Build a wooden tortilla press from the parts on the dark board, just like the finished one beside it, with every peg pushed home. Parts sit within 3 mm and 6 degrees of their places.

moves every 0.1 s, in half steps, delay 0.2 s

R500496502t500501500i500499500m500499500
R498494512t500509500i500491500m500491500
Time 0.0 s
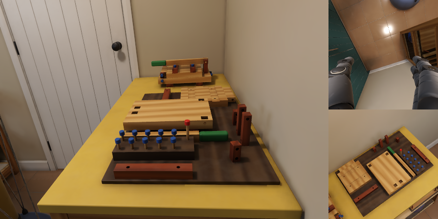C524 R425554260500600500548500588152t500408677i515590678m485590678e326430236

R495492526t500512500i500488500m500488500
R492486548t500511499i500489499m500489499
R489480572t500508499i500490499m500490499
R486476592t500506500i500489500m500489500e516488511
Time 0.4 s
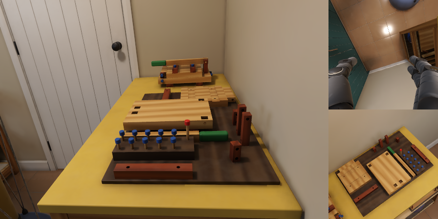C524 R424553265500600500548500588135t500420677i515578678m485578678e326429237

R486474604t500506500i500488500m500488500e521484515
R486476602t500506500i500488500m500488500e523486517
R486478594t500507500i500488500m500488500e525490517
R489480576t500508500i500488500m500488500
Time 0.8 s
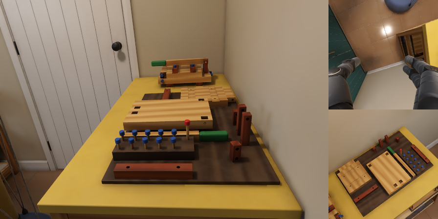C524 R421548285500600500548500588112t500428677i515564678m485564678e330426240

R492484554t500509500i500488500m500488500
R495492530t500509500i500488500m500488500
R498496512t500509500i500488500m500488500
Rt500510500i500488500m500488500
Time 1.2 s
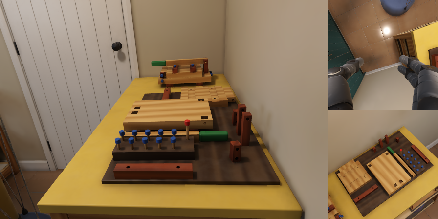C524 R419545297500600500548500588084t500440677i515547678m485547678e333424242

Rt500510500i500488500m500488500
Rt500511500i500488500m500488500
Rt500512500i500489500m500489500
R500496504t500512500i500495500m500495500
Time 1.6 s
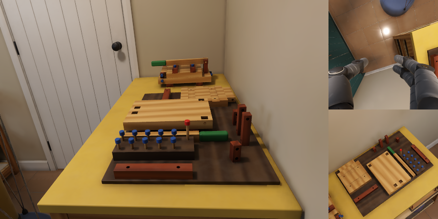C524 R420546297500600500548500588061t500451677i515534678m485534678e333424242

R498494506t500512500i500497500m500497500
Rt500512500
Rt500505499i500494499m500494499
Rt500503500i500499500m500499500
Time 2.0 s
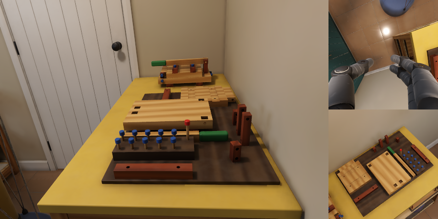C524 R419545297500600500548500588037t500468677i515528678m485528678e333424242

Rt500506498i500496499m500496499
Rt500503500i500502500m500502500
R500492504
R500482504t500499501e500486500
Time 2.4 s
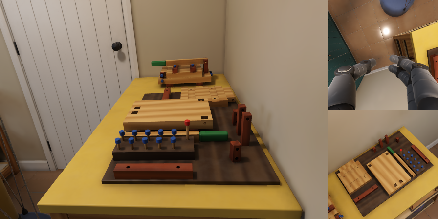C524 R419545297500600500548500588030t500472676i515525677m485525677e333424242

R500470504e500474500
R498460504e500468498
R498454504e498464498
R500448502e498462498
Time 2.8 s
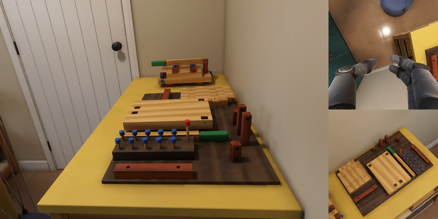C524 R419540297500600500548500588034t500471677i515527678m485527678e333418243

R500452502e500464498
R498456502e500462498
R498458504e500462498
R500454504e500462498
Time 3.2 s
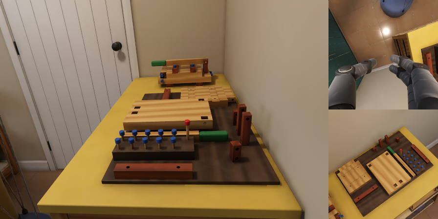C524 R419530297500600500548500588034t500471677i515527678m485527678e333409243

R500454504e500462498
R498454502e500462498
R498452502e500460498
R500452504e500460498
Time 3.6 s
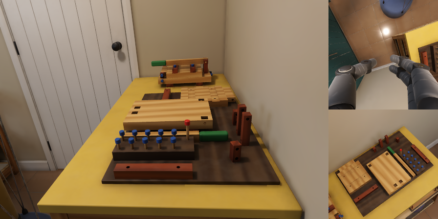C524 R419520297500600500548500588034t500471677i515527678m485527678e333400243

R500458504e500464498
R500458504e500464498
R498456502e500462498
R498452504e498460498
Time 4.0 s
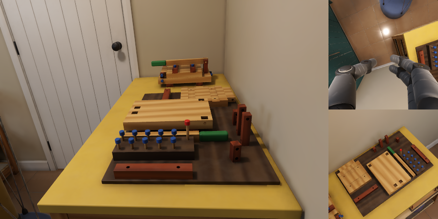C524 R420510297500600500548500588034t500471677i515527678m485527678e333390243

R498456504e500464498
R500458504e500466498
R500458502e500466498
R500458502e500464498
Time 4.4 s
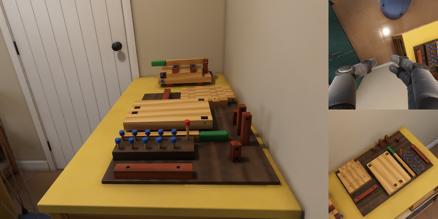C524 R420501297500600500548500588034t500471677i515527678m485527678e333381243

R498458504e500464498
R498460504e500466498
R498468504e502472496
R500478504e502480496
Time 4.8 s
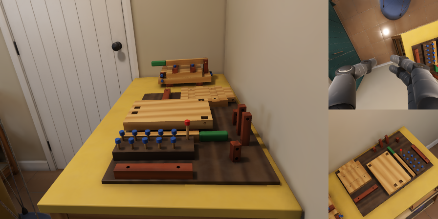C524 R419494297500600500548500588034t500471677i515527678m485527678e333373243

hold
hold
hold
hold
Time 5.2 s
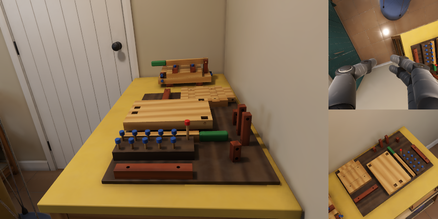C524 R419492297500600500548500588034t500471677i515527678m485527678e334370243

hold
hold
B501503507
B503509518
B505516531
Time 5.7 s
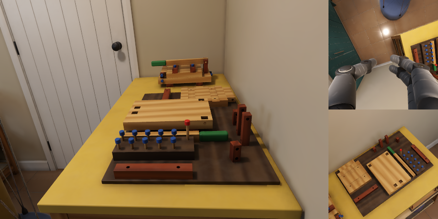C524 R420491298500600501548500588034t500471677i515527678m485527678e335370243

B507522542
B509528553
B510532563
B511536570
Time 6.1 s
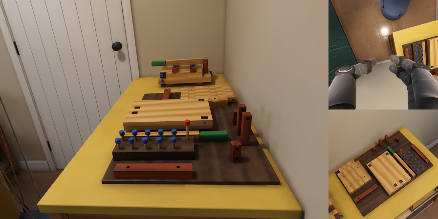C524 R441492322500600501537500593034t500471677i515527678m485527678e363370258

B512538574
B512541578
B511540578
B511540576
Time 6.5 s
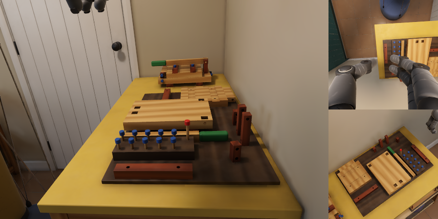C524 R470492371500600500516500599034t500471677i515527678m485527678e407370291

B511537571
B511534565
B509529557
B507523546
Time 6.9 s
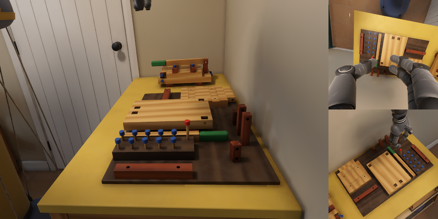C524 R488491429499600500493500600034t500471677i515527678m485527678e442370331

B506517534
B504510521
hold
hold
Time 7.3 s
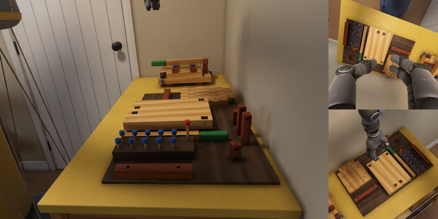C524 R491491451500600500484500599034t500471677i515527678m485527678e456370354

B500500500
E491501
E467502
E434504
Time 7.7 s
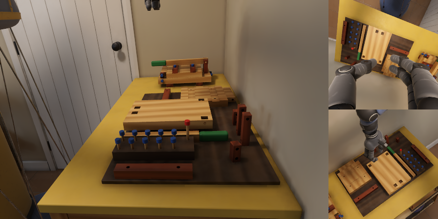C524 R491491451500600500484500599034t500471677i515527678m485527678e457370355

E401505
E375507
E364508
E366508
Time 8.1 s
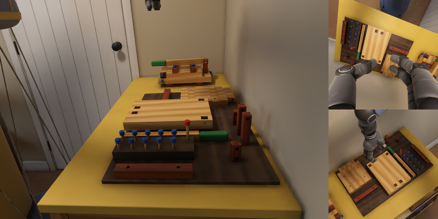C524 R491491452500600500484500599034t500471677i515527678m485527678e457370355

E384506
E414505
E450503
hold
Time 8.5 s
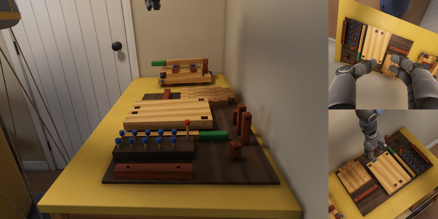C524 R491491451500600500484500599034t500471677i515527678m485527678e457370355

hold
hold
hold
hold
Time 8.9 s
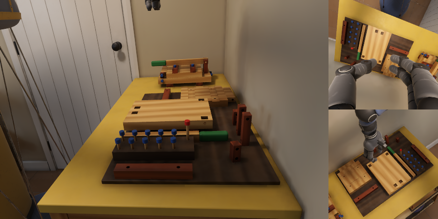C524 R491491451500600500484500599034t500471677i515527678m485527678e457370355

hold
R505508497499502498500
R516524492502506493500
R535546483505510486500
R549566473508514482500
R558580468509518477500e500560459
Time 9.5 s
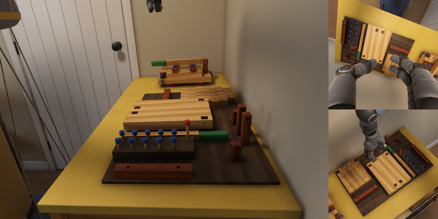C524 R495497449504600502488499599034t500471677i515527678m485527678e458374353

R561586466510520475500e498562459
R564588467510520475500e498570459
R565590465510520475500e495576458
R566588466509520473500e494574462
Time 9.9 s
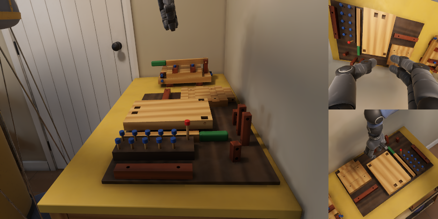C524 R510515442520598506501494600034t500471677i515527678m485527678e458387345

R566588466509520473500e496576470
R566588466507520471500e498576478
R564590467505520472500e503580489
R564590467503520470500e506578498
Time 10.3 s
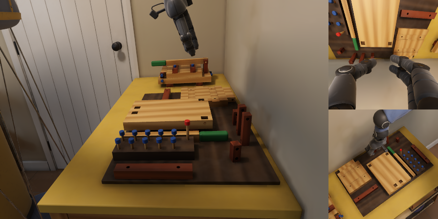C524 R523532435536593508512487598034t500471677i515527678m485527678e458401340

R566590466503520470500e507578504
R566588466503520470500e505580511
R564588467503520470500e506584517
R560584470503518472500e508578525
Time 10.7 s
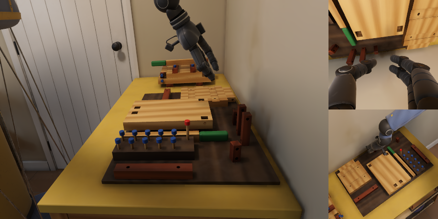C524 R540554427556583502525481595034t500471677i515527678m485527678e460417342

R555576473502516475500e507578525
R541554481501512481500e499570511
R524534490501508487500e491564498
R509512496e490542492
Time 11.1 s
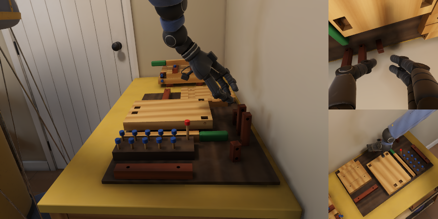C524 R551570421567574495533476591034t500471677i515527678m485527678e461432346

R500502500e495520497
Re501504502
hold
hold
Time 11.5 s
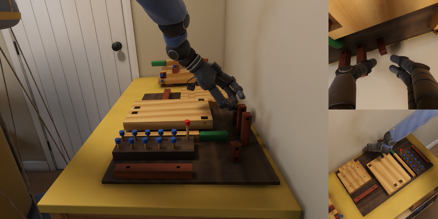C524 R554573419570571494534474590034t500471677i515527678m485527678e459436345

hold
R498496501
hold
hold
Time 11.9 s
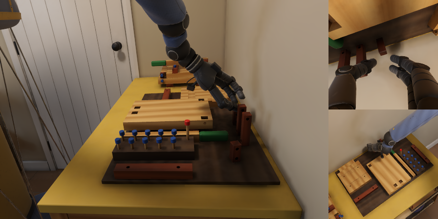C524 R554573420570571494534474591034t500471677i515527678m485527678e460436345

hold
R503506503
R505516505500502500500
R508526506
R507530504
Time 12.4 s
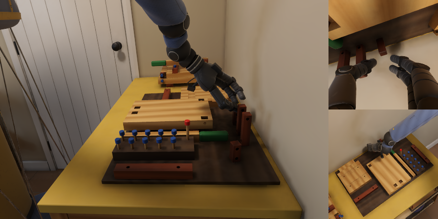C524 R555575420570571494534474590034t500471677i515527678m485527678e460438346

R502526501
R500514500e503512512
Re502508508
R497498503
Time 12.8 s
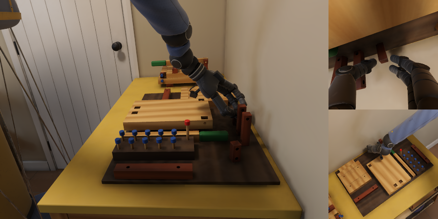C524 R556581420570571493535474590034t500471677i515527678m485527678e461442349

hold
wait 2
R498498501t500508500i500493500m500493500
Rt500512500i500489500m500489500
Ri500489500m500489500
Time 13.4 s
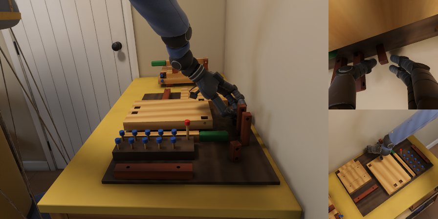C524 R556581420570571493535474590033t500472677i515527678m485527678e461442349

Rt500505498i500496499m500496499
Rt500512495i500491497m500493497
Rt500519491i500485494m500488495
Rt500519491i500483493m500487495
